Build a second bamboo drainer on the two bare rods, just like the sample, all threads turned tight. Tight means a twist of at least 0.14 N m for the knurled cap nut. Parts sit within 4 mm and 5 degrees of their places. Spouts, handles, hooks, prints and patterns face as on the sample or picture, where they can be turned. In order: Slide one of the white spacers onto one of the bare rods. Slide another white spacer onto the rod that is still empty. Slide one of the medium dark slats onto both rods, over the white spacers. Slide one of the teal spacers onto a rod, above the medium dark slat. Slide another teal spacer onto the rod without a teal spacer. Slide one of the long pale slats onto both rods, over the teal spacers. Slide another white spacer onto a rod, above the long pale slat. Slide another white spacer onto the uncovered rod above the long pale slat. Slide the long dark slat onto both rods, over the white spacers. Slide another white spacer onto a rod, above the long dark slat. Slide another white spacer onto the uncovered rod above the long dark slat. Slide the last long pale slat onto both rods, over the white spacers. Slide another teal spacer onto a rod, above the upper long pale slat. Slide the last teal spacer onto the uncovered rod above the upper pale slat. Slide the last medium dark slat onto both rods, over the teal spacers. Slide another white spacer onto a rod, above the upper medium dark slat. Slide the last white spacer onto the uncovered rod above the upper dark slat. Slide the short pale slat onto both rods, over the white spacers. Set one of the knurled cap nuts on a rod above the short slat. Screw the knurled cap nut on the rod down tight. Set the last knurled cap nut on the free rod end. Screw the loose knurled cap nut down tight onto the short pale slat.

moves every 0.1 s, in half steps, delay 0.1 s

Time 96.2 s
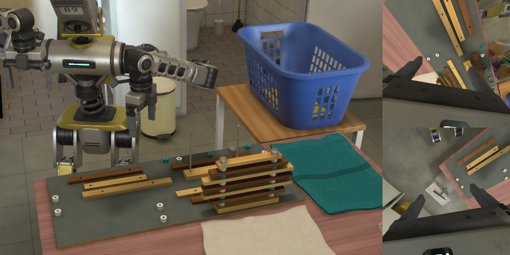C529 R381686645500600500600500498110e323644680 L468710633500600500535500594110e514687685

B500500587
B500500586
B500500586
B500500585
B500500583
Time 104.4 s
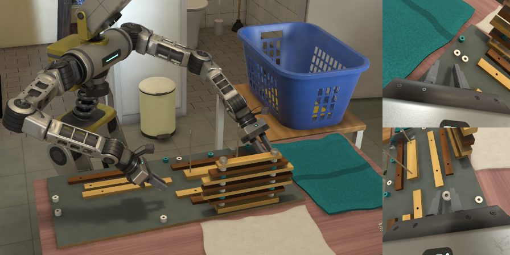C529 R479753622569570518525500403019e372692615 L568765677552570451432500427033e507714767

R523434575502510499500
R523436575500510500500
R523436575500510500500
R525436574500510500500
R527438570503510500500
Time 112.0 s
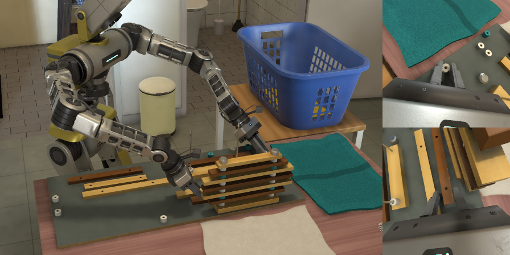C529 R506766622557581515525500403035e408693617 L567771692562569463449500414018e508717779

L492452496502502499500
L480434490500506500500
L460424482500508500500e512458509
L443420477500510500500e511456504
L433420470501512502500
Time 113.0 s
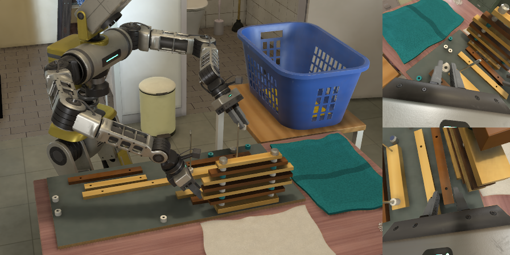C529 R506766622557581515525500403035e408692617 L542734681556569455437501423018e511700777

L459446468500508500500
L479460468500506500500
L498478474500504500500
L510490483
L508498491
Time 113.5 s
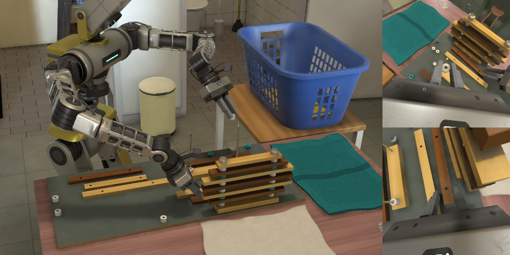C529 R506766622557581515525500403035e408692617 L535723673553570452432501427018e510695771

hold
hold
hold
L508502494
L515502487
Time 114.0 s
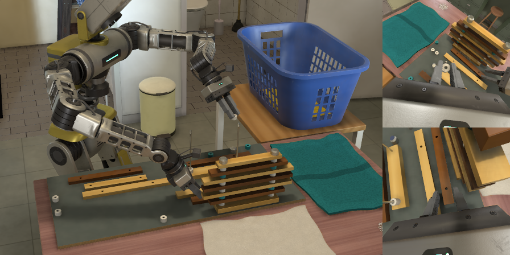C529 R506765622557581515525500403035e408692617 L536723672553569451432501427018e510695770

L517504483498500501500
R500502500 L515504484
R500510500 L512506489
R500518500 L505508494
R500526500 L503510498
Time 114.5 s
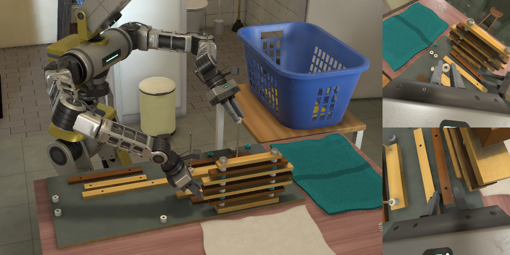C529 R506767622557581515525500403035e409693617 L540725669553569451432500427018e509696767

R500528500 L500514500
R500520500 L500526500
R500510500500500500483 L500540500
L500560500
L500578500
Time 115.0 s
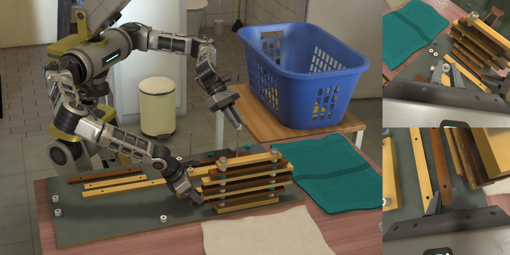C529 R506772622557581515525500403027e410696617 L540734668553569451432500427018e509701767

L501588502e497534502
R500498500 L500588500e494536499
R500488500 L500586500
R501474502 L498584501
R498452507 L498572501
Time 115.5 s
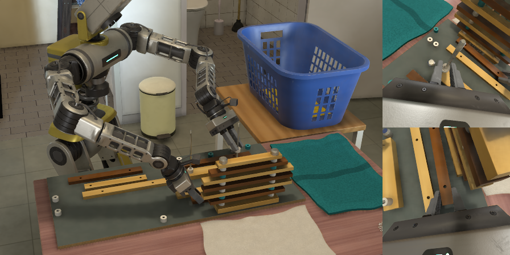C529 R506769622557581515525500403027e409694617 L540758669553569451432500427018e507712767

R495434516 L500556500
R491418529500498500500 L500536500
R486410542e474446499 L498520501
R485408551e474444502 L498510501
R483410555502498499500e475452503 L500506500500500500513
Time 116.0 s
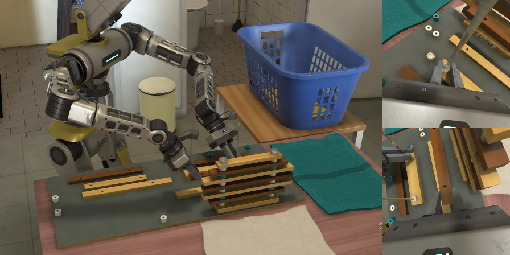C529 R503748630557581515526500403027e403682616 L540767669553569451432500427018e506717767

R483414557502496499500
R483416557 L498500501
R482420560500498500500 L492494509
R482426563 L486490518
R482438563500498500500 L481486529
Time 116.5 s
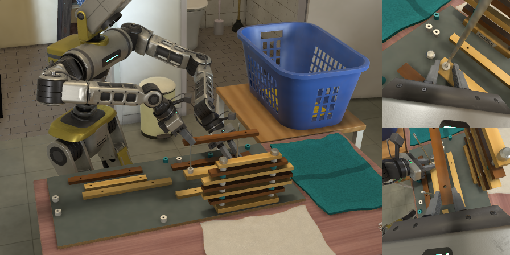C529 R498726647557581516528500404027e398671618 L538766670553569451432500427031e506717769

R482452560 L485486541
R483468557502498499500e497472510 L499486553
R483486555502498499500 L519486563
R485508551 L538488572
R486524542500498500500 L550490578e510476574
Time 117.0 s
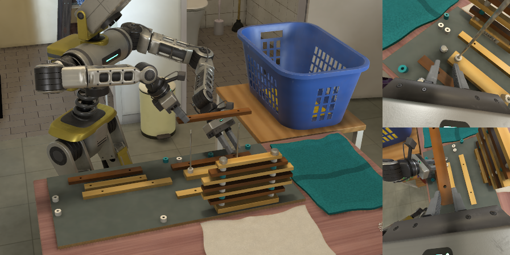C529 R493718660557581517529500404027e397666620 L539763683553569451432500427031e509715780

R494526522 L554494577
R500522500 L553496572
R503512488 L544506557
R505502484 L532512541
R503498488 L517518523
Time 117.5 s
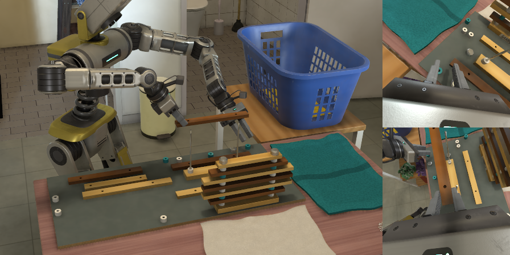C529 R493724662556581517529500404027e399666620 L552763703553569451432500427031e509711799

L507518510
L501512502
hold
hold
hold
R503500490 L499510498
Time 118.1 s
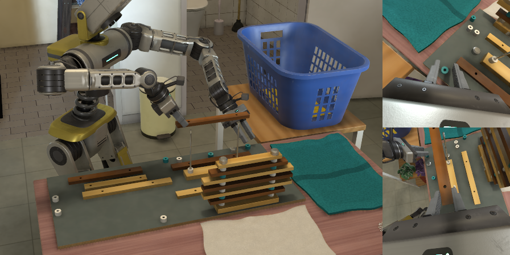C529 R493724662556581517529500404027e399667620 L553765704553569451432500427031e509712800

R506500481 L499520498
R507502475 L499528498
R508504477 L499528498
R505506484 L500520500
R504506492 L501510502500500500483
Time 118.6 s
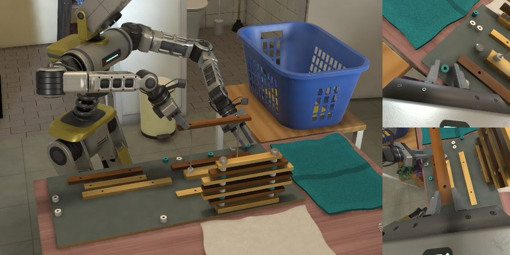C529 R494724657556581517529500404027e398668619 L553771703553569451432500427031e508715799

R500508497
R500514500 L498500501
R500524500
R501536502 L500498500501500502494
R498554501 L500488500
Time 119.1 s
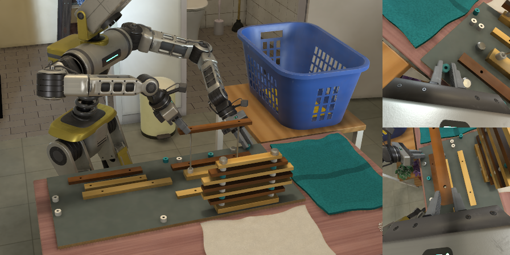C529 R495729656556581517529500404027e399671619 L553772704553569451432500427018e508716799

R498572501e514534492 L499476498
R500580500 L496456495499504498500
R500582500 L492440486500508500500e508466504
R500580500e515548494 L483426473500514500500e511454494
R499576498e512552493 L472418461500520500500
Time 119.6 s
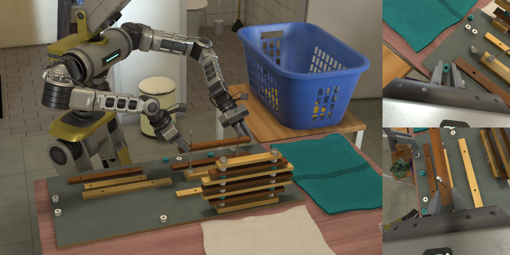C529 R495749656556581517529500404027e404681617 L552761702551570449429500429018e510709799

R499564498 L464416452500524500500
R500550500 L462418448500524500500
R500532500 L461418447500522500500
R500518500 L461420447500522500500
R500508500 L465424446500522500500
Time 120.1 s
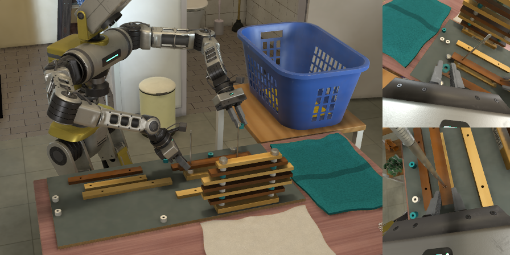C529 R495763656556581517529500404027e406688616 L542738688539570440416500446018e512698792

R500504500500500500513 L471430447500522500500
L480446450500518500500
R500498500 L491464457500514500500
R500488500 L499480468
R498476497 L505492479
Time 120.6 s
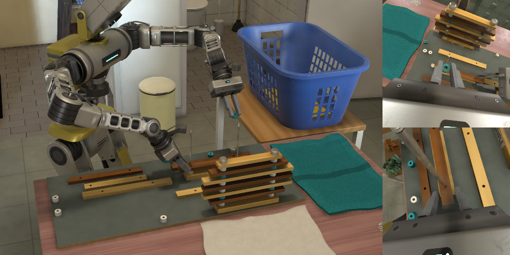C529 R495763656556581517529500404040e406688616 L536724675528570434408500461018e512693782

R498468484500502500500
R498466467500506503500 L503500498
R495468442498512504500e473480497
R492472422499518506500e468484497
R490478406499520506500e468492497
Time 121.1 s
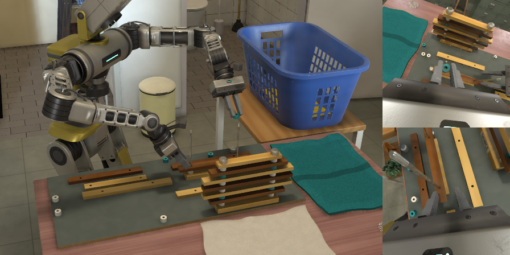C529 R494755647556582513523500403040e400683615 L537723673528570434408500461018e512693781

R492480402499520506500
R492484412499518506500
R494488428500516503500
R496492451500510503500 L500500500
R499496471500506503500
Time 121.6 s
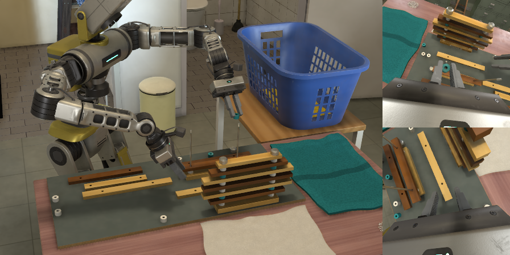C529 R492751624554584504507500400040e394684615 L537723673528570434408500461018e512693781

R499498486
hold
hold
hold
L503500490
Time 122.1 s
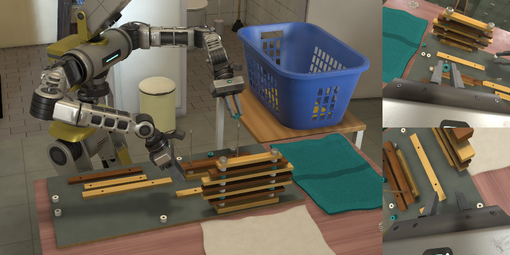C529 R492750621553585503505500400040e394684615 L537723673528570434408500461018e512693781

L506500481
L509502476e497494475
L508504477
L507506485
L502508493
